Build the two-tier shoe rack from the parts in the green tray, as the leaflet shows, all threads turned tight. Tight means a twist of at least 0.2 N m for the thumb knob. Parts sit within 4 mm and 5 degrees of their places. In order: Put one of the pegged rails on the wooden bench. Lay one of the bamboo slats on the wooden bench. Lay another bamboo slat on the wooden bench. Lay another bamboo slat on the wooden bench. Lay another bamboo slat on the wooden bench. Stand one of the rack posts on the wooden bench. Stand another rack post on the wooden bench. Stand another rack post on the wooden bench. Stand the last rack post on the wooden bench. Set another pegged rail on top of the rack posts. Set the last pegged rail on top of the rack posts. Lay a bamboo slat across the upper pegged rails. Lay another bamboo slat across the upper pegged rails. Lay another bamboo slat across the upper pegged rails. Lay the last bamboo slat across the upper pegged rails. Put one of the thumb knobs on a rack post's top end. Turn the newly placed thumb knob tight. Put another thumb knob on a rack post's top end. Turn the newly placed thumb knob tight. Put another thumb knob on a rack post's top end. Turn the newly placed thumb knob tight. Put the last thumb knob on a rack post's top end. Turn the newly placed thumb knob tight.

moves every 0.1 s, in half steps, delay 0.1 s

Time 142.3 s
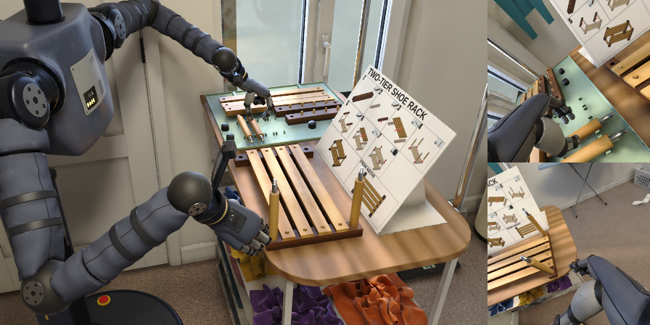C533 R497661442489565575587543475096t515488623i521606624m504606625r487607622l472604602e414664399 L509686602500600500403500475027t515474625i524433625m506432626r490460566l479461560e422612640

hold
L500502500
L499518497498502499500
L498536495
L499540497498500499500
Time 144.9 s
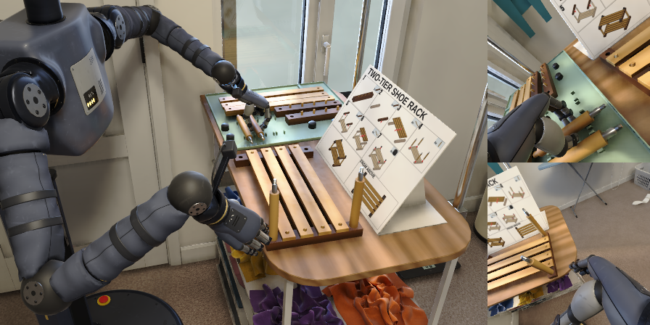C533 R497661442489565575587543475096t515488623i521606624m504606625r487607622l472604602e414664399 L509695601500600499403500476016t515471624i524439625m507440626r490460561l479460555e422619639

L502450501
L500446500r500499497l500499498
L500464500
hold
Lr500499499l500499499
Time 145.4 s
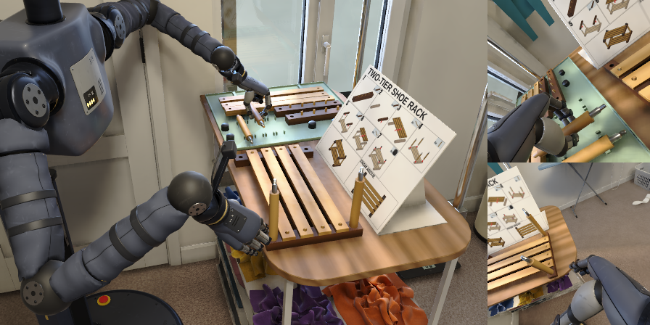C533 R496661441489565575587543475096t515488623i521606624m504606625r487607622l472604602e414664399 L509685601500600499403500476016t515471624i524439625m507440626r490459557l479459552e422611640

hold
L503496499
L511480489492500499500r499499499
L523462479482500497500
L538450470474502494500
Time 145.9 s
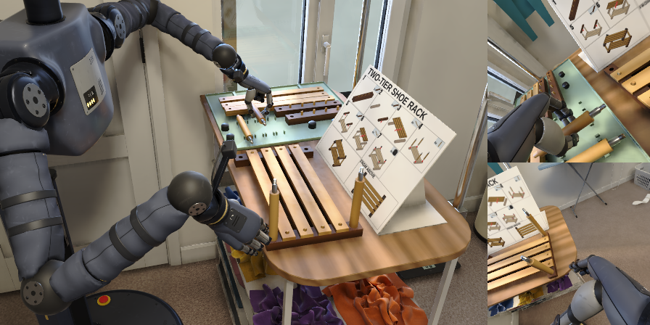C533 R496661441489565575587543475096t515488623i521606624m504606625r487607622l472604602e414664399 L511682600501600495403500476016t515471624i524439625m507440626r490458556l478458551e422611640

L550446460469502492500
L557442454464502492500
L558442450464502492500
L561444449464502492500
L561448449462502492500
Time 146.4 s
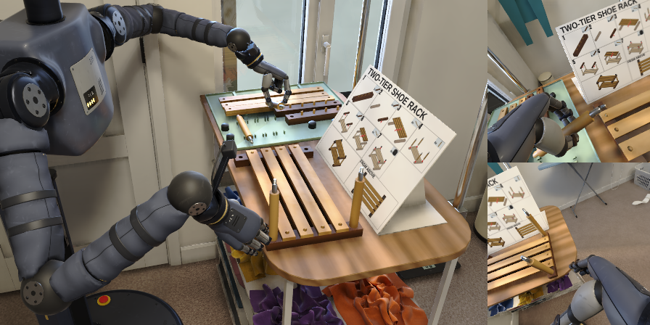C533 R496661442489565575587543475096t515488623i521606624m504606625r487607622l472604602e414664399 L525667587507594466402499478016t515471624i524440625m507440626r490458556l478458551e426617638

L557454454462502492500e535540477
L550464460464500492500
L538482470464500492500
L524496482463502490500
L515504489465502491500
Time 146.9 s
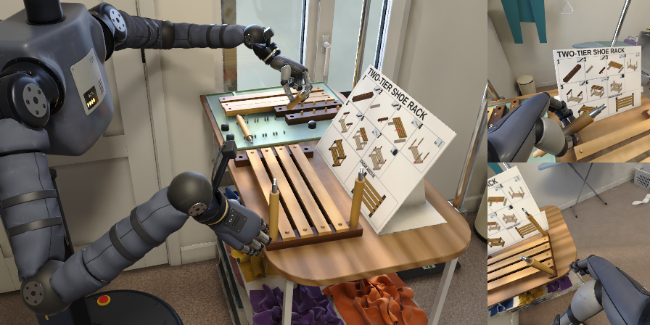C533 R497661441489565575587543475096t515488623i521606624m504606625r487607622l472604602e414664399 L539657575512576436402499480016t515471624i524440625m507440626r490458556l478458551e434629632

L512504492464500492500
L512506492464500492500i499508498r500499500
L512508492464502492500
L512510492462502492500
L512512492462502492500
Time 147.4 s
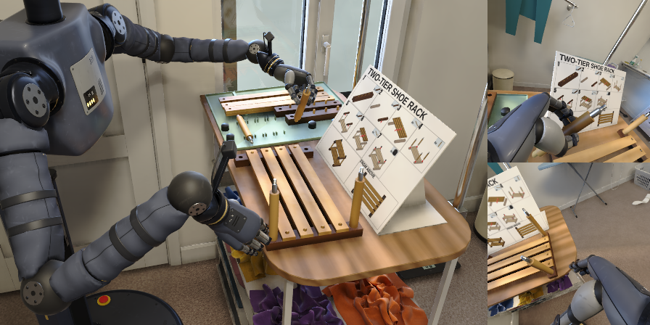C533 R496661441489565575587543475096t515488623i521606624m504606625r487607622l472604602e414664399 L542658572515550415402499482016t515471624i524440625m507440626r490457556l478458551e433639628

L510514491464500492500
L510516491464500492500
L510522491464502492500
L510530491466502493500
L507536492472502493500
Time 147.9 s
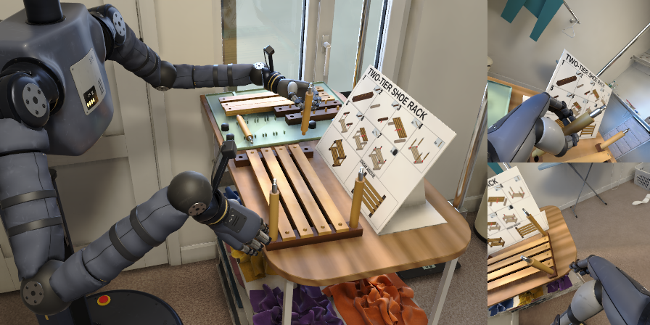C533 R496661441489565575587543475096t515488623i521606624m504606625r487607622l472604602e414664399 L545662569517517403401501483016t515471624i524440625m507440626r490457556l478458551e433656614

L505538493480500496500
L501524496488500497500m498512494
hold
hold
hold
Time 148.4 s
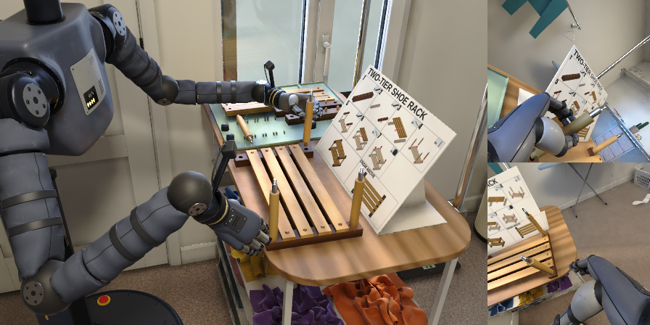C533 R497661441489565575587543475096t515488623i521606624m504606625r487607622l472604602e414664399 L546667568516504401401501484016t515471624i524439625m505440625r490457556l478458551e435664604

L500504500494500498500
L498508499489500496500
L498510499
L500506500
L500510500
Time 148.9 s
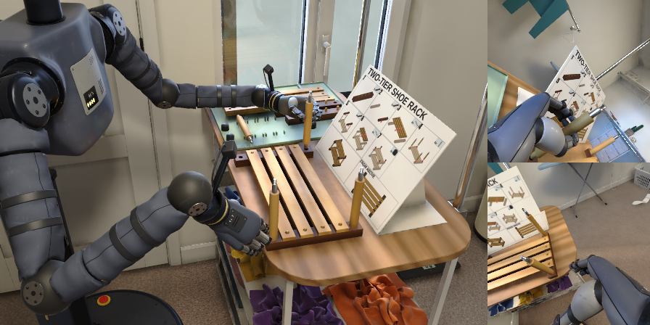C533 R497661441489565575587543475096t515488623i521606624m504606625r487607622l472604602e414664399 L546669568517499401401502483016t515471624i524439625m505440625r490457556l478458551e436666601

L498514499
hold
hold
hold
L501498503
L499488502t499480494
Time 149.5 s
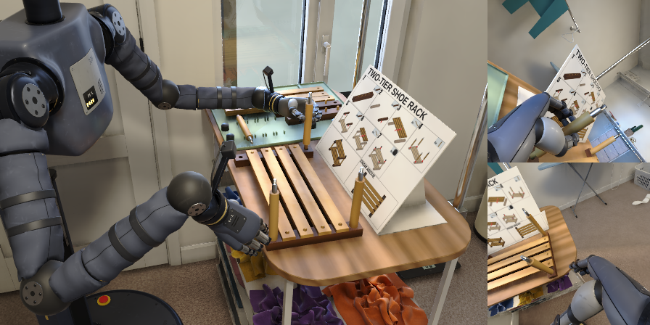C533 R496661441489565575587543475096t515488623i521606624m504606625r487607622l472604602e413664399 L546669568516499401401503484016t516471624i524439625m505440625r490457556l478458551e436666600

L500488500
hold
hold
L500498500
hold
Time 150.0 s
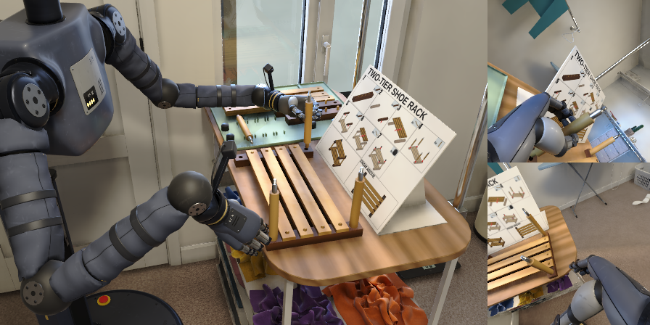C533 R497661441489565575587543475096t515488623i521606624m504606625r487607622l472604602e414664399 L546668568516499401401502483016t514471624i524440625m505440625r490457556l478458551e436666601

hold
hold
L499498502
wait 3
L498502499497500503500
L499506497496500505500
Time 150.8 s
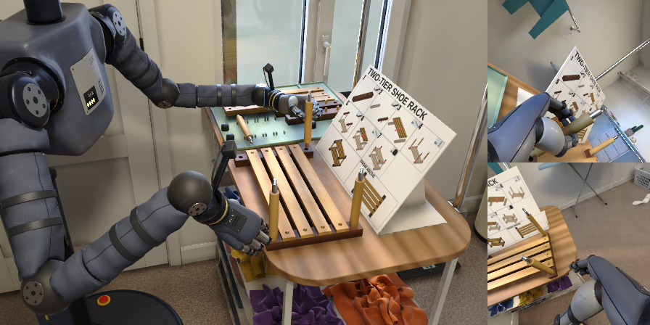C533 R497661441489565575587543475096t515488623i521606624m504606625r487607622l472604602e414664399 L546668569516499401401502484016t514471624i524440625m505440625r490457556l478458551e436665601

L501506498496500505500
L500506500
L500510500500500500500
L500514500
L500508500
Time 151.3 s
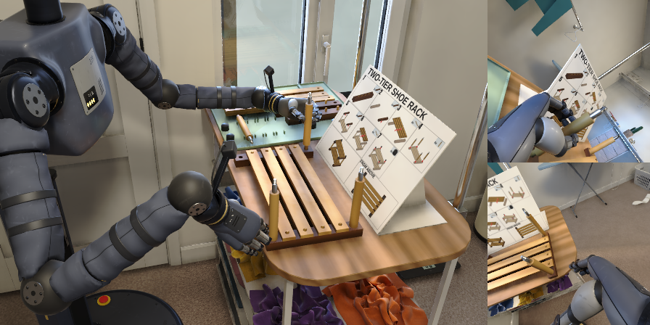C533 R496661441489565575587543475096t515488623i521606624m504606625r487607622l472604602e414664399 L546670568517497401401499484016t514471624i524440625m505440625r490457556l478458551e436666601

hold
Lt502479493
hold
L498502499e500498506
L500508500
L500514500
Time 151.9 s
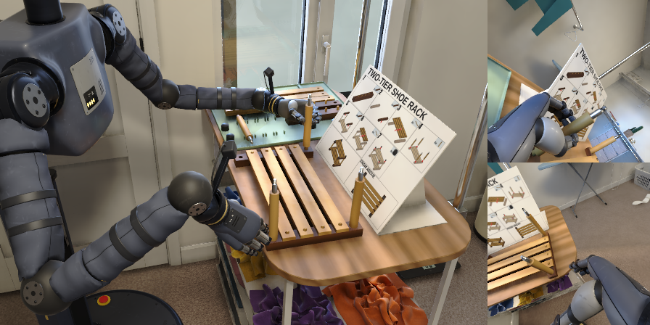C533 R496661441489565575587543475096t515488623i521606624m504606625r487607622l472604602e414664399 L546671568516497401401499484016t514471624i524440625m505440625r490457556l478458551e436666601

L500514500
L500512500t501485496i499506498m500509496
Lt500495499i500502499m500503499
L498502499t500501500i500499500m500499500
Lt500502500i500498500m500498500
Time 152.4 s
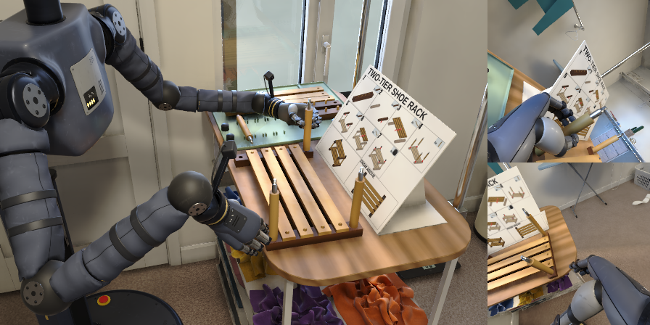C533 R497661441489565575587543475096t515488623i521606624m504606625r487607622l472604602e414664399 L546674568517497401401499483018t514472625i524440625m505439625r490457556l478458551e437666599

Lt500503500i500496500m500497500
L500500500t500504500i500496500m500496500
Lt501507500i500491500m500490500r500501502l501502502
Lt501504500i500492500r500502506l500501503
Lm501494500r500501504l500502506
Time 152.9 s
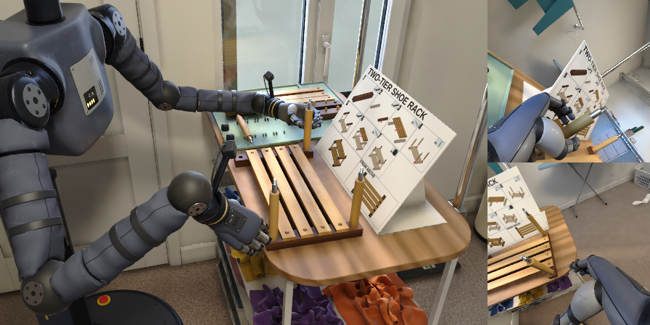C533 R497661441489565575587543475096t515488623i521606624m504606625r487607622l472604602e414664399 L546674568517497401401499483032t514479625i524431625m505431626r490458557l479459552e436666599

hold
Lt500499500r500500502l500500503
Ll501500502
Lr500500502
Lr500500502
Lr500500502l500500501
L499498504t500497500i500503500m500503500r500501503
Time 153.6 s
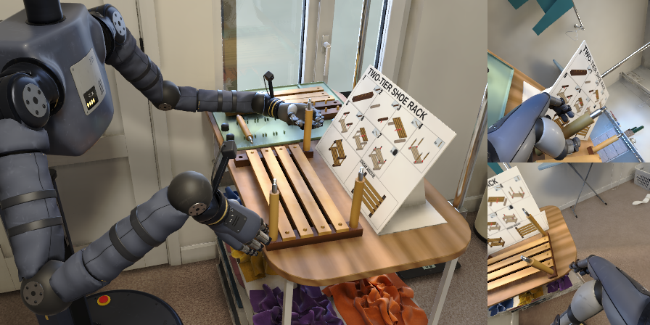C533 R496661441489565575587543475096t515488623i521606624m504606625r487607622l472604602e414664399 L546674568517497401401499483036t515479624i524428625m506427626r490459564l479461559e436666599

L497496525t501494499i499502500m500503499r500501501
L491494550502500501500t500498500i500502500m500503500r500501501
L481486570510500502500t501494499i500502500m500503499
L472480577522500504500t500501500i500499500m500499500
L463476567536498508500i500500501m500499500
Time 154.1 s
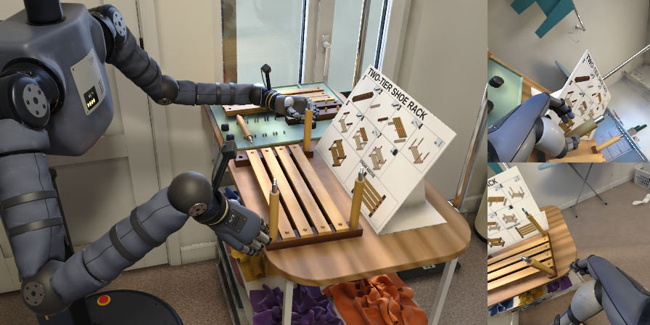C533 R497661441489565575587543475096t515488623i521606624m504606625r487607622l472604602e414664399 L543672580517503401401499483026t515473624i524431625m506431625r490460566l478461559e435664604

L455480549548498510500i500500501m500499500e441442589
L450486534552500510500i500501500e439428590
L447490526554498511500e441416584
L437494524553498512500e437402578
L428496525551498512500
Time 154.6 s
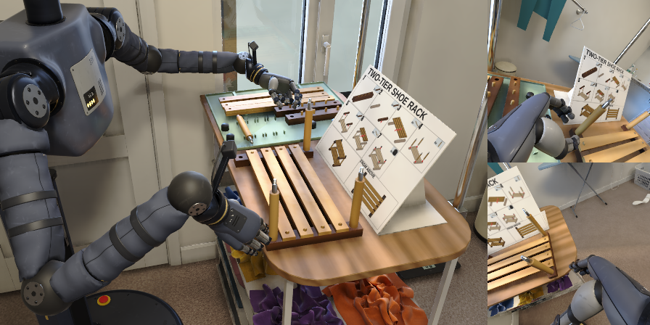C533 R497661442489565575587543475096t515488623i521606624m504606625r487607622l472604602e414664399 L530670592517547413402498480029t515475624i524431626m506430625r490460566l478461559e420647626

L419506520551500512500e438406549
L417514515551502512500e437444524
L428516513551500512500e452462513
L447516509551498512500e472466511
L462518504554498511500
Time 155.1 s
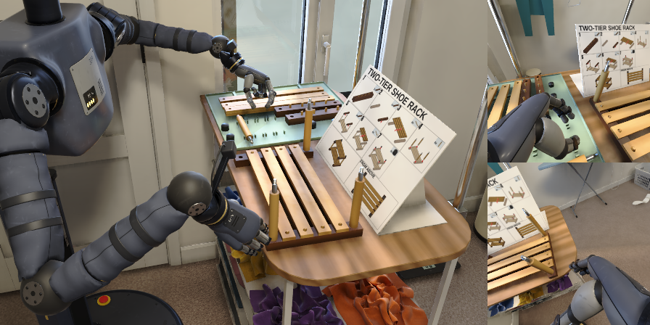C533 R496661441489565575587543475096t515488623i521606624m504606625r487607622l472604602e414664399 L510674597510583445402498479029t515475624i524431625m506430625r490460566l478461559e404626638

L467522502554498511500
L470526501553498512500
L473534502551498512500
L483540500542498508500
L489540500530500505500e557448508
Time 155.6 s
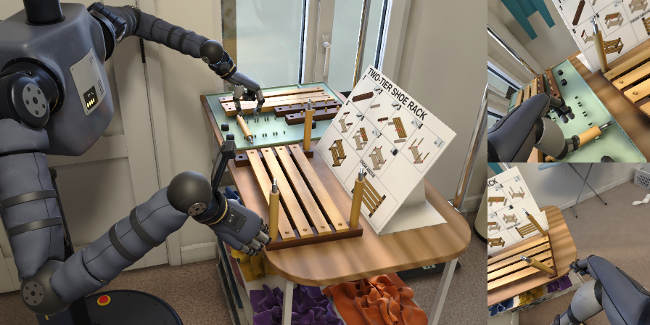C533 R496661441489565575587543475096t515488623i521606624m504606625r487607622l472604602e414664399 L501682599502599490403499476029t515475624i524431625m506430625r490460566l478461559e407620640

L495526502516500504500e539462505
L497510503506500502500
hold
L498498499
L501502498
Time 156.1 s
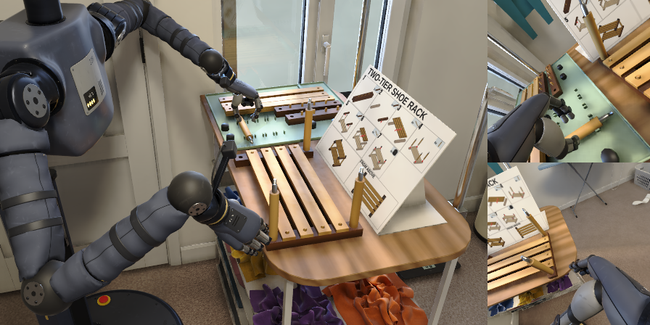C533 R496661442489565575587543475096t515488623i521606624m504606625r487607622l472604602e414664399 L500686600500600500403500476029t515475624i524431625m506430625r490460566l478461559e415613641

L500518496500498500500
L498534495499498497500
L497538497
L496536499
L500528500
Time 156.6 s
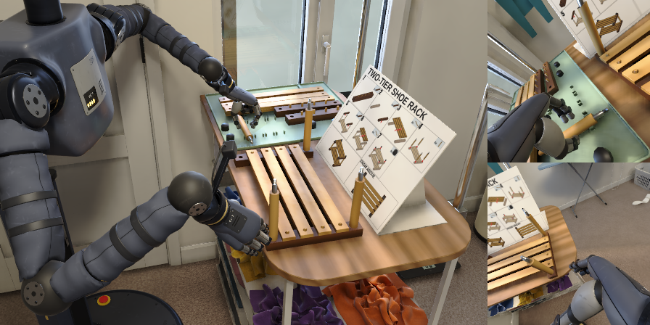C533 R496661441489565575587543475096t515488623i521606624m504606625r487607622l472604602e414664399 L500693599501600500403500475029t515475624i524431625m506430625r490460566l478461559e414618640

L500524500
L500514500
hold
hold
Lt500497501i500505500m500503501
Lm500504501
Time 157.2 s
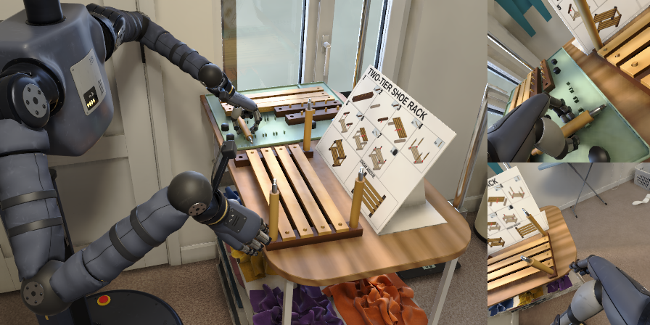C533 R496661441489565575587543475096t515488623i521606624m504606625r487607622l472604602e414664399 L500697599501600500403501475029t515475624i524431625m506430625r490460566l478461559e413624639

Lt500496500i500506500m500505500
Lt500494500i500506500m500506500
Lt500494500i500501500m500506500
Lt500500499m500503500
Lt500493497i499506498m500503498r500500499
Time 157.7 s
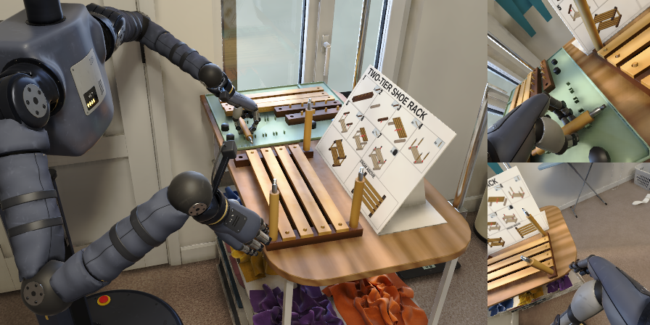C533 R497661441489565575587543475096t515488623i521606624m504606625r487607622l472604602e414664399 L500697599501600500403501475019t515471625i524436626m506437626r490460566l478461559e413624639

Lt501485495i499510497m499507496r500500497l501500497
Lt502480493i498512496m499510495
L498492499r500500497
L498484499t502481494r500500497l501499498
L500472500l501499498
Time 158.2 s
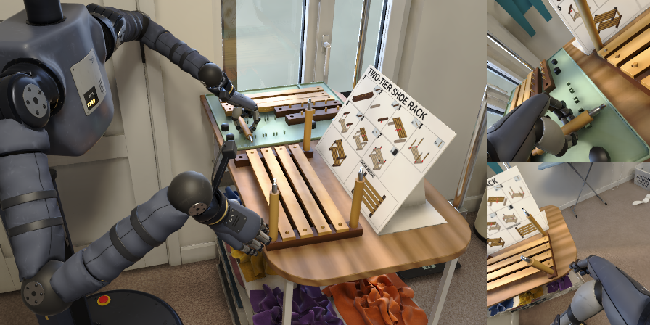C533 R497661442489565575587543475096t515488623i521606624m504606625r487607622l472604602e414664399 L500696599501600500403501475016t515469624i524438625m506437625r490460562l479461556e413623639

L499462502r500500497l500500498
L500450500l500500498
L501448498r500499497l500500498e500466506
L501466498e491498501
Lr500499498l500499498e494506500
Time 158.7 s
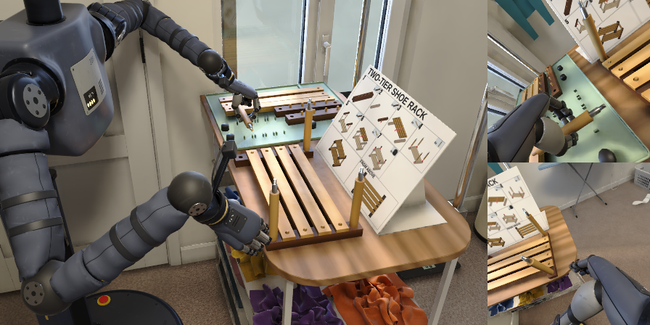C533 R497661441489565575587543475096t515488623i521606624m504606625r487607622l472604602e414664399 L500685599501600500403501475016t515469624i523438625m506438625r490460558l479460553e414613641

L500498500
hold
L499496497497500501500r500499499l500499499
L499480487487502501500
L498462471474506500500
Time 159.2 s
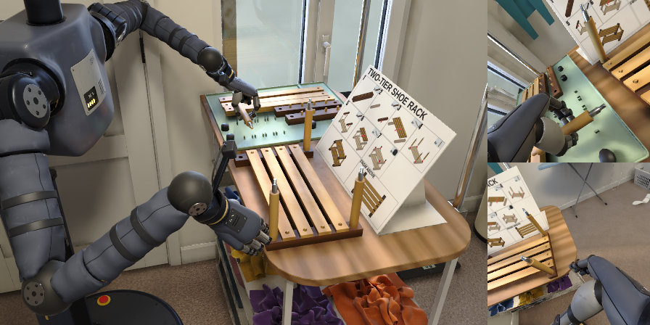C533 R497661441489565575587543475096t515488623i521606624m504606625r487607622l472604602e414664399 L500684598500600498403500475016t515469624i523438625m506438625r490459556l478458551e413614641

L496448455461510500500r499498500
L495444442452514501500
L498442435448514501500
L499444433448514501500
L497446430448514501500e496506499
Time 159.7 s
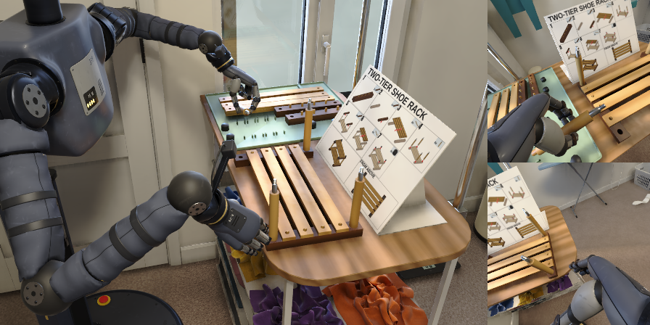C533 R496661441489565575587543475096t515488623i521606624m504606625r487607622l472604602e414664399 L499670583497591459401492487016t515469624i523438625m506438625r490457556l478458551e406621640

L496450428446514500500
L496460434446514500500
L496474445445514502500
L498490463445514502500
L501504477446512500500
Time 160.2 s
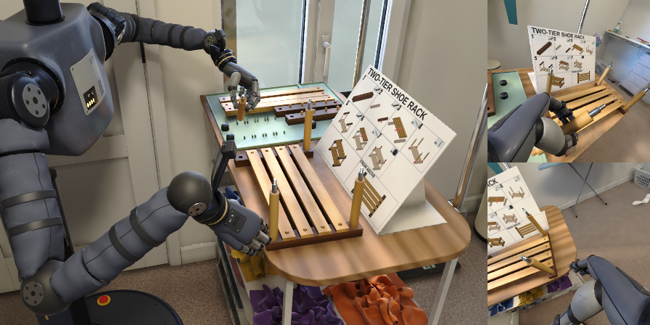C533 R496661441489565575587543475096t515488623i521606624m504606625r487607622l472604602e414664399 L497658564489562422401489506016t515469624i523438625m506438625r490457556l478458551e406625639

L498514482446512500500
L498518482448514501500
L498524482448514501500
L500532483450514502500
L501540487461510500500
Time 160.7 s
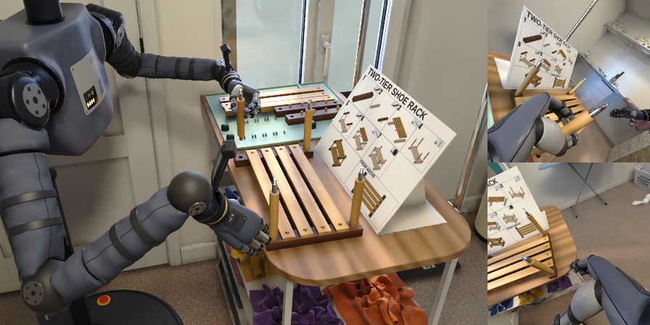C533 R496661442489565575587543475096t515488623i521606624m504606625r487607622l472604602e414664399 L496661559477518404403495522016t515469624i523438625m506438625r490457556l478458551e405650625

L499540491477506499500
L498526495489502500500
hold
hold
L500506500497500501500
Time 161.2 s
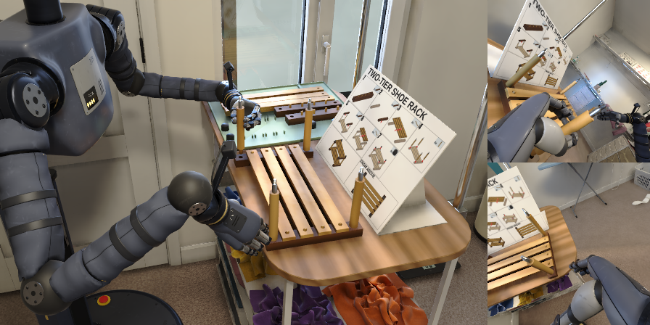C533 R496661441489565575587543475096t515488623i521606624m504606625r487607622l472604602e414664399 L496667557474503404404499526016t515469624i523438625m506438625r490457556l478458551e407661615

L499510497493500502500
L499510497
L498508499
L500510500
L500514500
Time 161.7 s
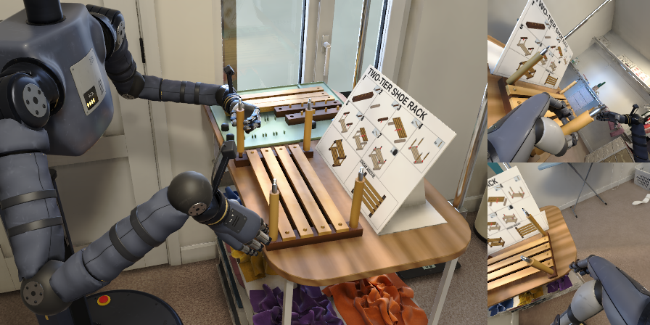C533 R496661441489565575587543475096t515488623i521606624m504606625r487607622l472604602e414664399 L496669557474500404404500526016t515469624i523438625m506438625r490457556l478458551e407663613

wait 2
L500508500t499482494r500500499
hold
L499506502
L499496502
L500486500
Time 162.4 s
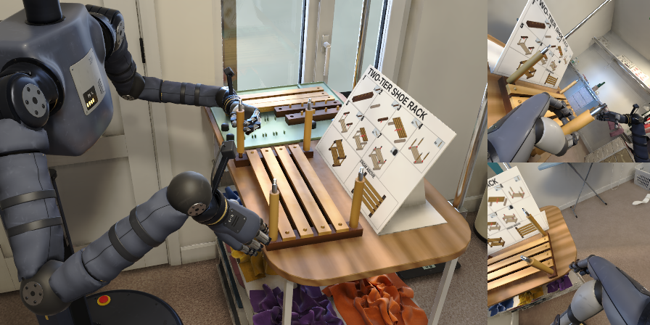C533 R496661441489565575587543475096t515488623i521606624m504606625r487607622l472604602e414664399 L496670557474499404404500526016t516469624i524438625m506438625r490457556l478458551e407664613

hold
L500494500
hold
hold
L500502500499500502500
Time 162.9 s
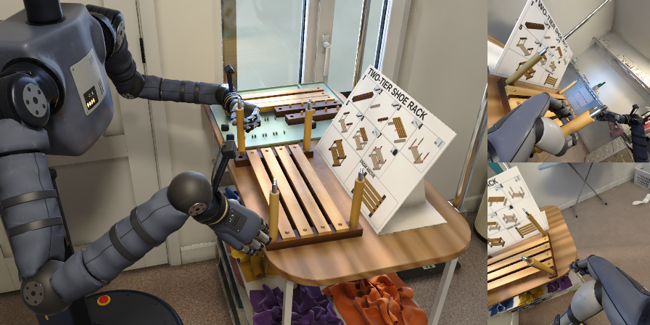C533 R496661441489565575587543475096t515488623i521606624m504606625r487607622l472604602e414664399 L496668557474500404404499526016t515469624i523438625m506438625r490457556l478458551e407663614

L500504500498500506500
L500504500
L500506500
L498510499
L498514499
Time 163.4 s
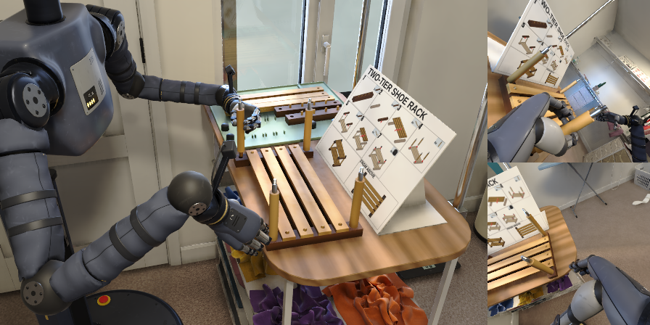C533 R496661441489565575587543475096t515488623i521606624m504606625r487607622l472604602e414664399 L496669557474498404404497526016t515469624i523438625m506438625r490457556l478458551e407663613

L500510500
hold
L500500500
hold
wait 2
L500508500
